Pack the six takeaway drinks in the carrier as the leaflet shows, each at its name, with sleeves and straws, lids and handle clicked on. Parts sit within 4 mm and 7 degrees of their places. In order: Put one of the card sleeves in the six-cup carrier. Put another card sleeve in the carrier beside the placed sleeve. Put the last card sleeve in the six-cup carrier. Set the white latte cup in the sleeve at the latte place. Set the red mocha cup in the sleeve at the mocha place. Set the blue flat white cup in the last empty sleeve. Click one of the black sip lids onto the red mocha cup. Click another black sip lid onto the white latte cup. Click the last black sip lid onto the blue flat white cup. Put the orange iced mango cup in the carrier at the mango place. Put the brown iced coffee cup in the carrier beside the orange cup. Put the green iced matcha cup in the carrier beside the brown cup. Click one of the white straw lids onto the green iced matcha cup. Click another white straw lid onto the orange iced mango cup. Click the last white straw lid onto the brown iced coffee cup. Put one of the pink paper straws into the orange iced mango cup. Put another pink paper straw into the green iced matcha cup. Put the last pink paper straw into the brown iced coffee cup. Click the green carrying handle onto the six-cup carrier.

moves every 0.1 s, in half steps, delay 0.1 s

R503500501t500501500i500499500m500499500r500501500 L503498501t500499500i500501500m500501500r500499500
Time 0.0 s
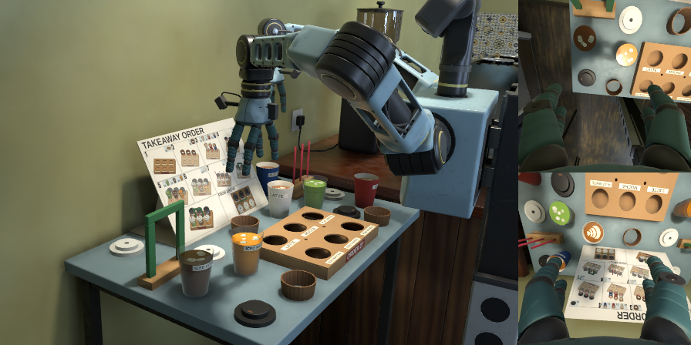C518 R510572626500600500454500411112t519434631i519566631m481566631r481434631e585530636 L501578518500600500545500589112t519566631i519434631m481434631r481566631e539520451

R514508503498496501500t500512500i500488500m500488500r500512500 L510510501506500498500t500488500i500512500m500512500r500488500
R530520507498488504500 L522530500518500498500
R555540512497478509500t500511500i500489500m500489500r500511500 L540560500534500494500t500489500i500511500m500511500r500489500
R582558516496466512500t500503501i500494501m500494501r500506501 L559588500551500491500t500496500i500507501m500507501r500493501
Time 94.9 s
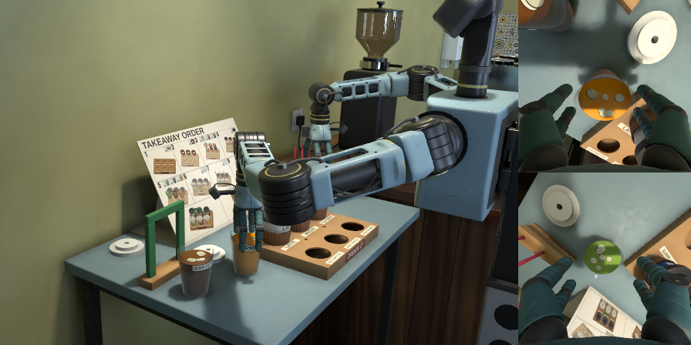C518 R550618650501600499525499403087t519448631i519551631m481551631r481448631e626552653 L499632541500600500483500599087t518552631i519449631m481449631r481551631e517577466

hold
R502500499501500502500
hold
R502498499
hold
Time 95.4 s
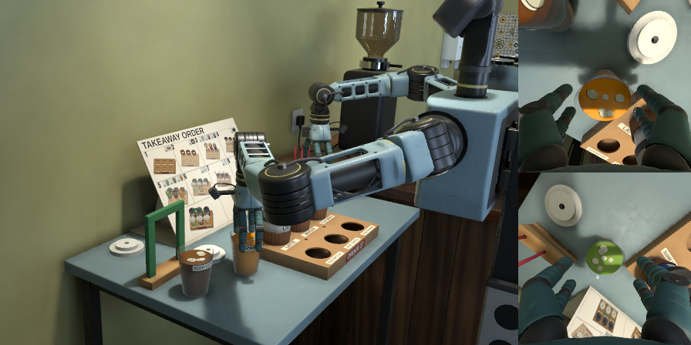C518 R550618650501600500526500403087t519448631i519551631m481551631r481448631e626552654 L499632541500600500483500599087t518552631i519449631m481449631r481551631e517577467

Lt500489500i500512500m500512500r500488500
hold
Lt500489500i500512500m500512500r500488500
Lt500489500i500511500m500511500r500489500
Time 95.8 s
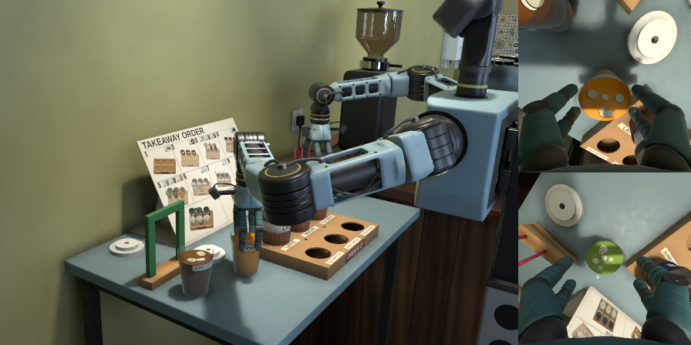C518 R550618650500600500526500403087t519448631i519551631m481551631r481448631e626552654 L499632541500600500483500599069t518543631i519458631m481458631r481542631e517577467

Lt500498500i500504500m500504500r500496500
Lt500495499i500509499m500508499r500491499
Lt500493499i500514499m500513499r500487499
Lt500492499i500513499
L504488499
L504470499
L514450499
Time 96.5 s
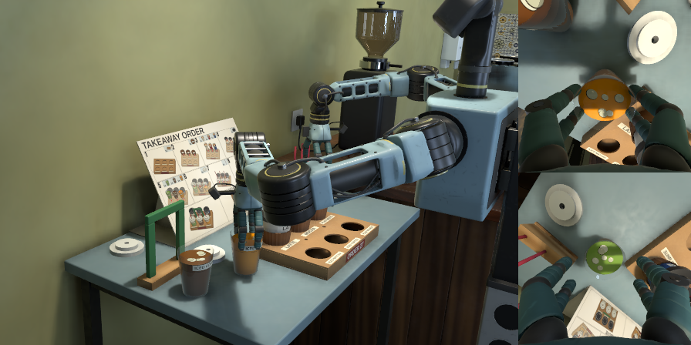C518 R550618650500600500526500403087t519448631i519551631m481551631r481448631e626552654 L499631541501600500483500599063t518540631i519461631m481462631r481539631e517577467

L530436499500498500500
L558436499
L590446500500496500500
L617464501500496500500
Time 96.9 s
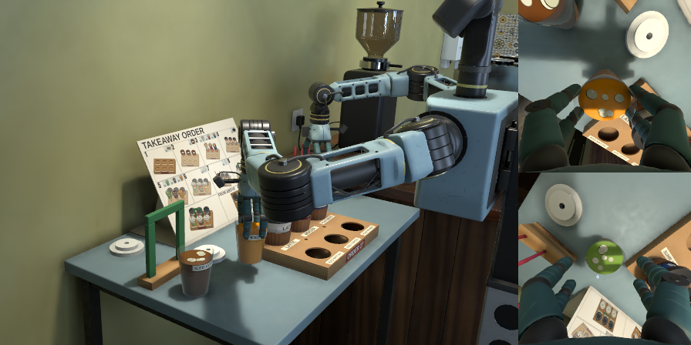C518 R550618650500600500526500403087t519448631i519551631m481551631r481448631e626552654 L503623541500600500483500598063t518539631i519461631m481462631r481539631e517574466

L634480500500496500500
L639490501500496500500
L641496503499494498500
L642498507499494498500
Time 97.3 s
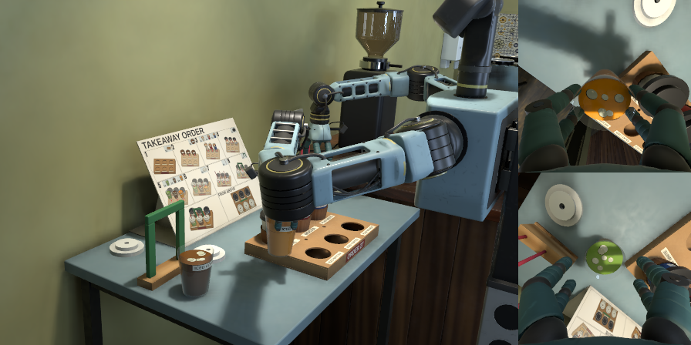C518 R550618650500600500526500403087t519448631i519551631m481551631r481448631e626552654 L522619542499600500480500598063t518539631i519461631m481462631r481539631e517574466

L641498515500494497500
L639498527500494497500e484518589
L637496536500494497500e484502611
L631496551500492497500e487486634
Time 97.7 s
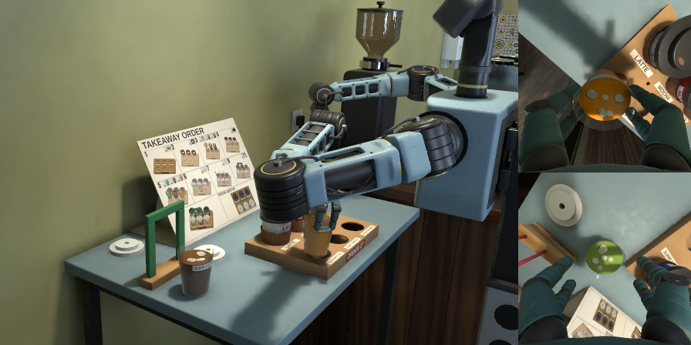C518 R550618650500600500526500403087t519448631i519551631m481551631r481448631e626552653 L544619544499600500477500597063t518539631i519461631m481462631r481539631e515578475

L622496566499492498500e494476649
L609498585500492500500e510480659
L591498601500492500500
L571496615502492499500
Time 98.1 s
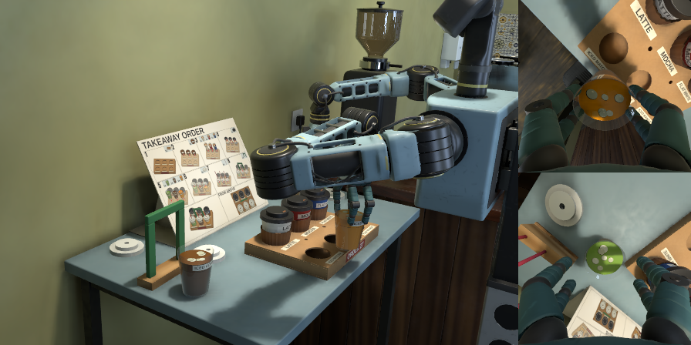C518 R550618650500600500526500403087t519448631i519551631m481551631r481448631e626552654 L563618554500600499473500596063t518539631i519461631m481462631r481539631e513575497

L552496625502490499500
L531496631502490499500
L515498634502492499500
L503498626503494500500
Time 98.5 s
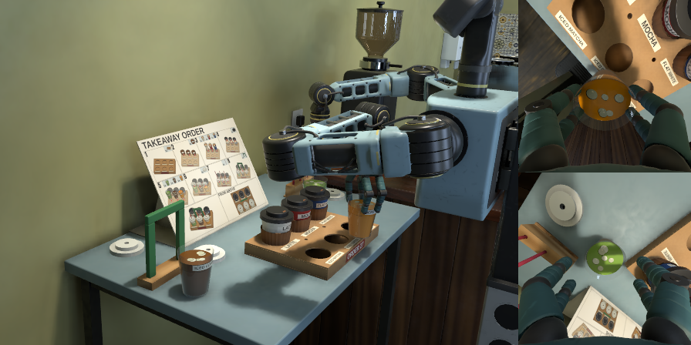C518 R550618650500600500526500403087t519448631i519551631m481551631r481448631e626552654 L572618573500600499468501595063t518539631i519461631m481462631r481539631e520574519

L499498611504494499500
L498502584
L497508554
L498510530503498500500
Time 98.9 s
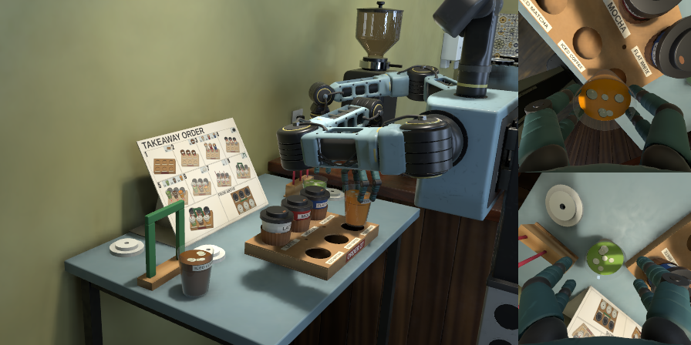C518 R550618650500600500526500403087t519448631i519551631m481551631r481448631e626552654 L572618592500600499465501594063t518539631i519461631m481462631r481539631e527572531

L499508511
hold
hold
hold
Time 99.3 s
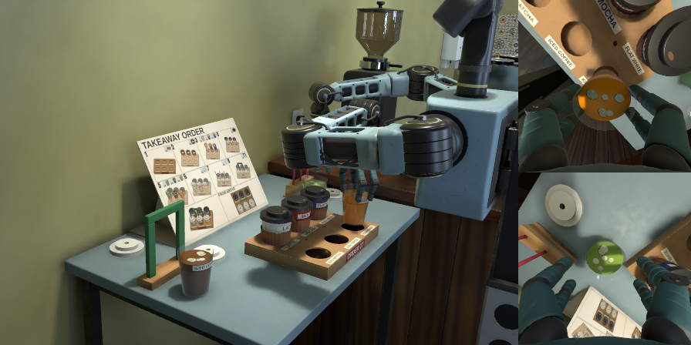C518 R550618650500600500526500403087t519448631i519551631m481551631r481448631e626552654 L572620596500600499464501593063t518539631i519461631m481462631r481539631e529573533

hold
hold
hold
hold
L501498494
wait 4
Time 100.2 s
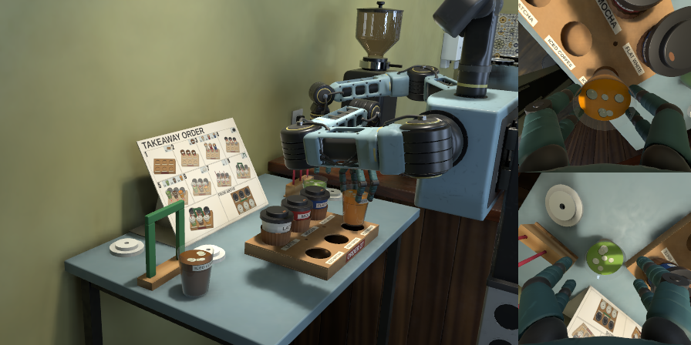C518 R550618650500600500526500403087t519448631i519551631m481551631r481448631e626552654 L572620595500600500464500593063t518539631i519461631m481462631r481539631e529573533

L500510497502502499500
L497522497
L497538497
L497546497
L500544497
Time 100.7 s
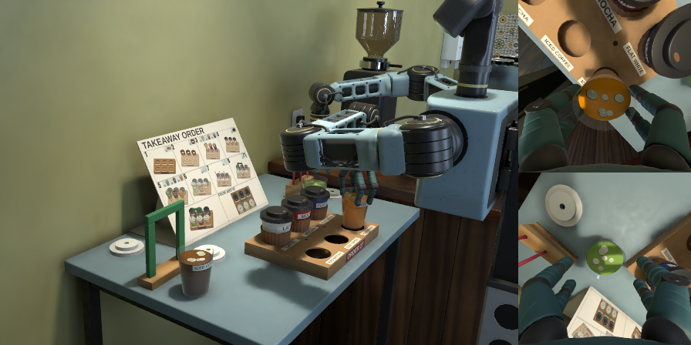C518 R550618650500600500526500403087t519448631i519551631m481551631r481448631e626552654 L572623595501600500465500594063t518539631i519461631m481462631r481539631e528574532

L500536497
L502522496
hold
hold
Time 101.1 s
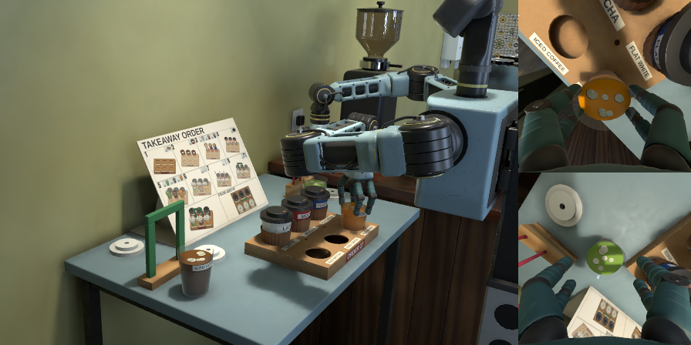C518 R550618650500600500526500403087t519448631i519551631m481551631r481448631e626552654 L572630595501600500465500594063t518539631i519461631m481462631r481539631e529577532

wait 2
L500498497t500496500i500506500m500506500r500494500
Lt500499500i500499500m500499500r500499500
Lt500502500i500498500m500498500r500502500
L500494497t500504500i500496500m500496500r500504500
L500476497t500511500i500490500m500490500r500511500
L499458496t500512500i500489500m500488500r500513500
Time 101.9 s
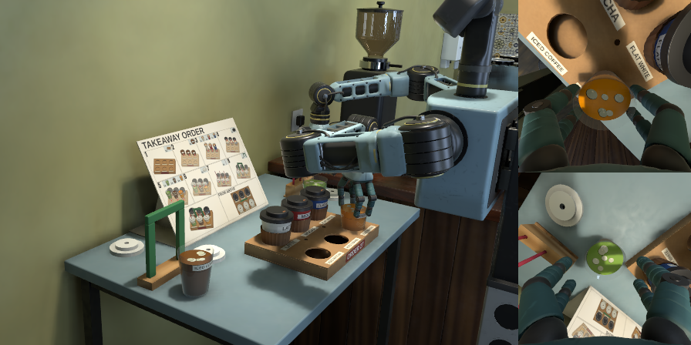C518 R550618650500600500526500403087t519448631i519551631m481551631r481448631e626552654 L572630595501600500465500594067t519542631i519459631m481459631r481541631e529577531

L487440487t500508500i500492500m500491500r500509500
L470434473t500502500r500503500
L437444448500502500500
L407458423
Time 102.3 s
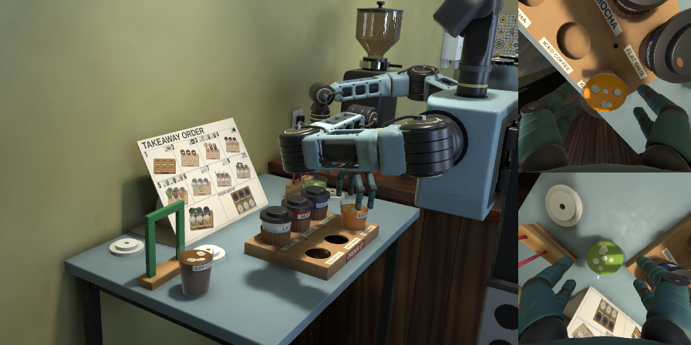C518 R550618650500600500526500403087t519448631i519551631m481551631r481448631e626552654 L570623594501600501465500594087t519552631i519449631m481449632r481552631e527574530

L382474405
L373486396
L370492392498502501500
L370494392
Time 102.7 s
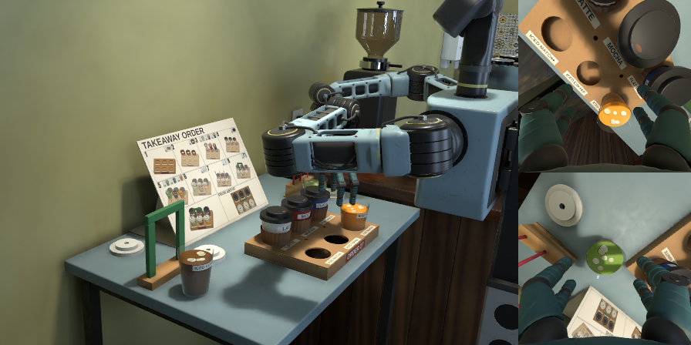C518 R550618650500600500526500403087t519448631i519551631m481551631r481448631e626552654 L554617581501600501466499594087t519552631i519449631m481448632r481552631e517572514

L370496392498504501500
L370496392
L370496392
L370496392497502500500
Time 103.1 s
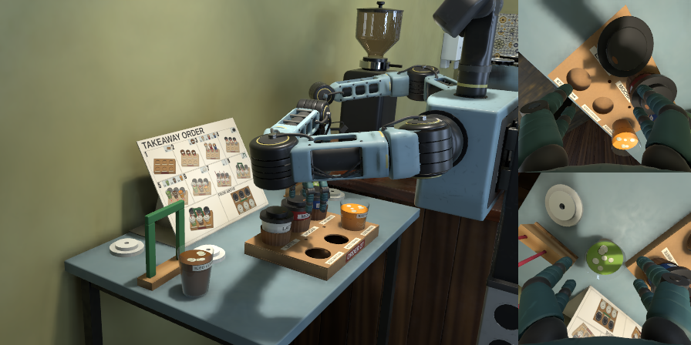C518 R550618650500600500526500403087t519448631i519551631m481551631r481448631e626552654 L533616565501600502467499594087t519552631i519449631m481448632r481552631e512570490

L370496392
L368496393498502501500
L368494393
L368494393500502503500
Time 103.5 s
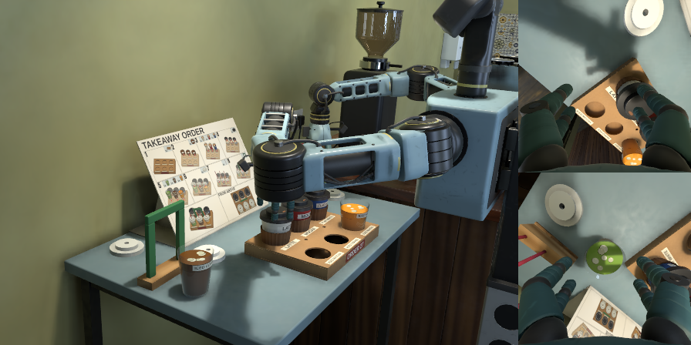C518 R550618650500600500526500403087t519448631i519551631m481551631r481448631e626552654 L512616548501600501468500595087t519552631i519449631m481448632r481552631e514569471

L370496392
L371496393497504503500
L373500396
L380504401
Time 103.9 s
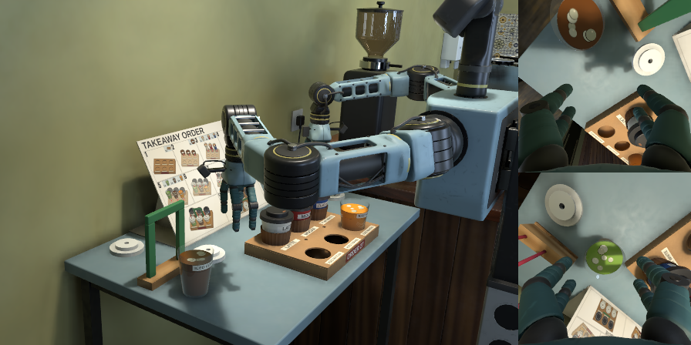C518 R550618650500600500526500403087t519448631i519551631m481551631r481448631e626552654 L491615531501600501469499595087t519552631i519449631m481448632r481552631e519567459

L404514418
L431522440
L461520464
hold
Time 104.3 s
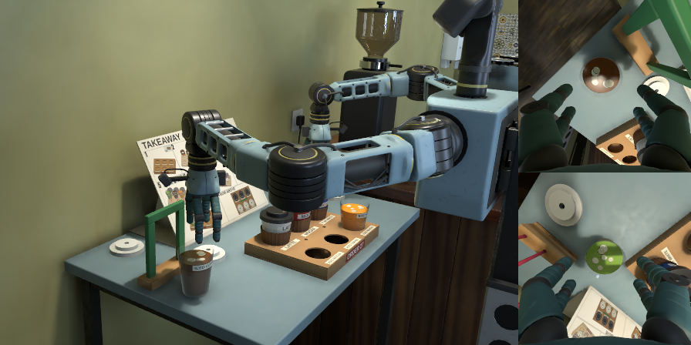C518 R550618650500600500526500403087t519448631i519551631m481551631r481448631e626552654 L474616517501600500470500595087t519552631i519449631m481448632r481552631e520566456

hold
hold
hold
hold
hold
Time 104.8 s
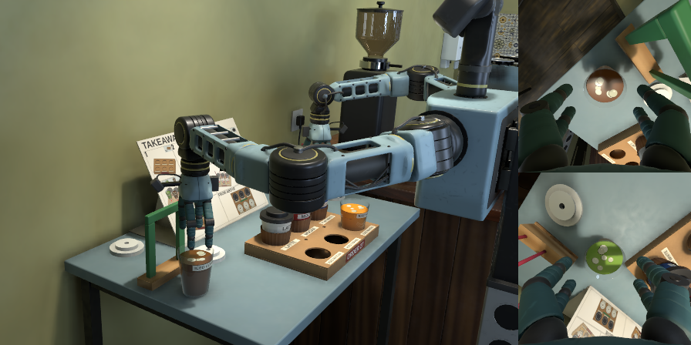C518 R550618650500600500526500403087t519448631i519551631m481551631r481448631e626552654 L471618515500600500470500595087t519552631i519449631m481448632r481552631e520567456

L504498502
hold
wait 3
L501518502
L503538503
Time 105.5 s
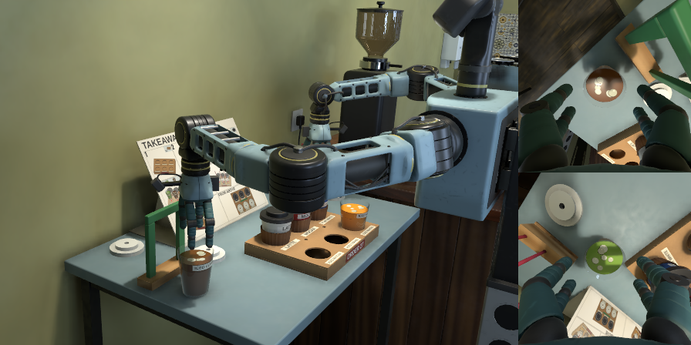C518 R550618650500600500526500403087t519448631i519551631m481551631r481448631e626552654 L472618515500600500470500595087t519552631i519449631m481448632r481552631e520567456

L504558502500502500500
L503564500
L502558499
L502544499
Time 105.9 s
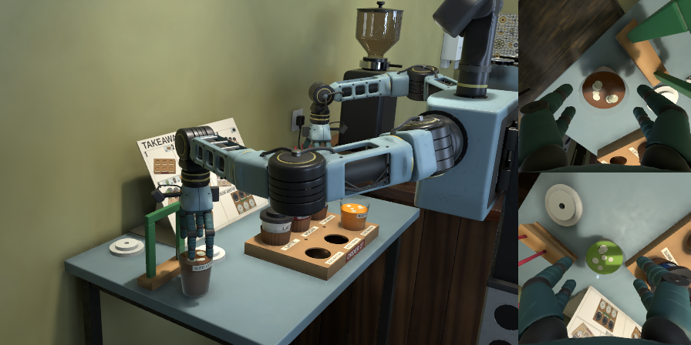C518 R550618650500600500526500403087t519448631i519551631m481551631r481448631e626552654 L472626515500600500471500596087t519552631i519449631m481448632r481552631e520569456

L503528500
hold
hold
hold
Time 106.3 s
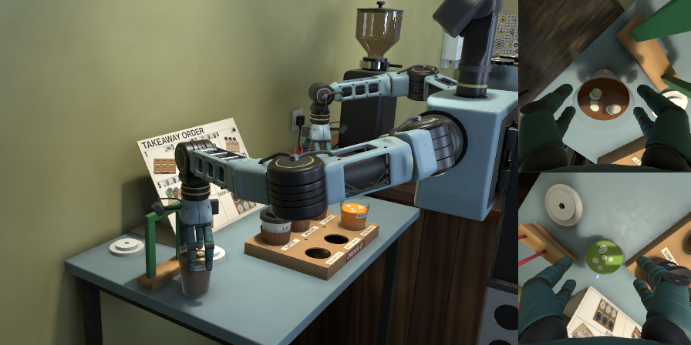C518 R550618650500600500526500403087t519448631i519551631m481551631r481448631e626552654 L472632515500600500471500596087t519552631i519449631m481448632r481552631e520570456

hold
Lt500488500i500511500m500511500r500489500
hold
Lt500488500i500511500m500510500r500489500
Lt500490500i500510500m500510500r500489500
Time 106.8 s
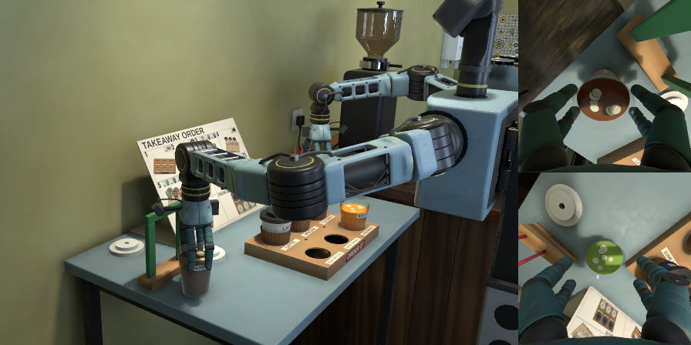C518 R550618650500600500526500403087t519448631i519551631m481551631r481448631e626552654 L472632515500600500471500596069t519542631i519457632m481456632r481543631e520570456

Lt500495500i500499500m500509500r500496500
Lt500501500m500499500r500496500
Lt500497499i500505499m500503499r500496499
Lt500493499i500511499m500509499r500491499
Lt500490498i500515498m500515498r500487498
